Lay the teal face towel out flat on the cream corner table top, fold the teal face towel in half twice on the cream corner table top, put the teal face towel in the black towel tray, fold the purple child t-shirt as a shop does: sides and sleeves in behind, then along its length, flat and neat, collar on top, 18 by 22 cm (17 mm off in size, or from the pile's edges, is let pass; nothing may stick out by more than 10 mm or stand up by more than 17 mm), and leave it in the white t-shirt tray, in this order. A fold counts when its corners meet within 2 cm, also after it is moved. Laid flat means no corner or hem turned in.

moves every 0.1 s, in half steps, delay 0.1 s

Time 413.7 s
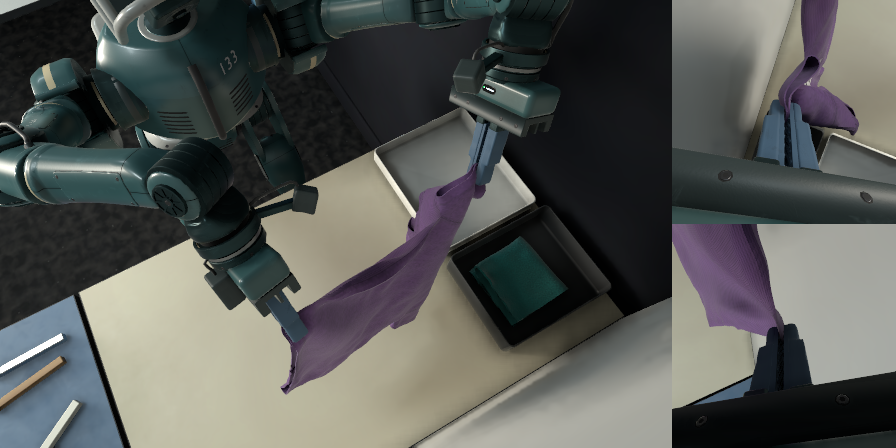C566 R487642278539577450552437443003e400629328 L542637323489584448446539575003e539641407

R517494488489496501500 L512512502499498504500
R519494490489494501500 L512510502499498504500
R519494487489494501500 L510510500
R519494487489496501500 L509512502497500503500
R517494488489496501500 L510512503499498504500
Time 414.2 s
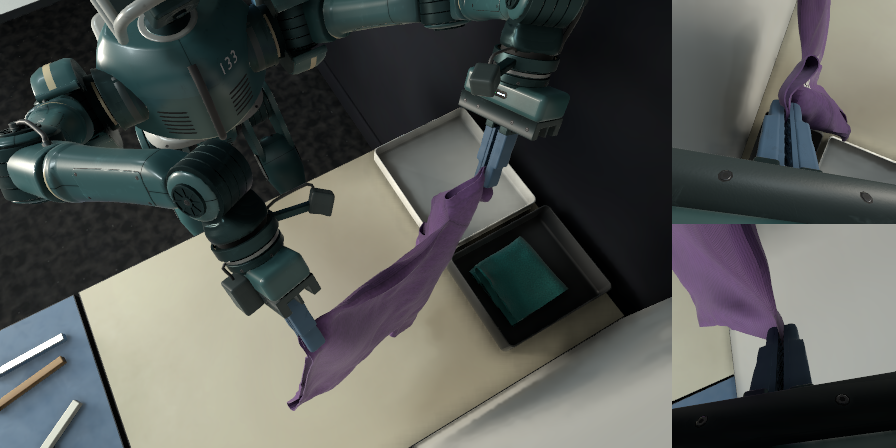C566 R492640275541572444555432452003e404630329 L545640324486583446444538573003e541643409

R517494488489496501500 L512510502498498506500
R517494488490496502500 L510510500
R515496491490496502500 L509510502500500503500
R511496493 L506506502500500503500
R504496495497500500500 L502502501499500502500
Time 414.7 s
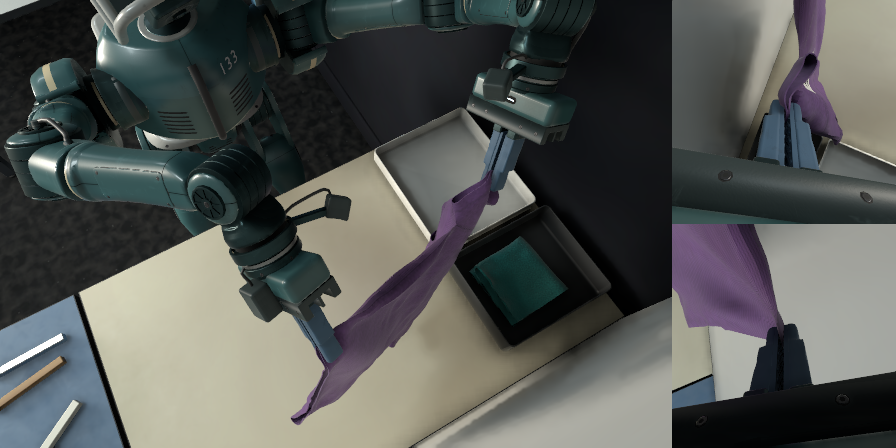C566 R497639272542567439558429461003e409631330 L548643324484582445442537573003e544646411

L500500500
hold
hold
hold
hold
